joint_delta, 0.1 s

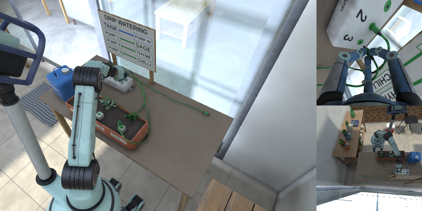R joints -34 37 85 -71 23 80, 621 339 892, 68 9 -73, 71 17 68, 10, tips 0 -15 147, 12 1 144, -12 2 145. Torso joints 192. Base. Camera -136 -432 1855, 53 35 -77, 55 -83 0

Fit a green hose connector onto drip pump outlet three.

R499505497519501469490t500502499i483496490m517496491 B500500500
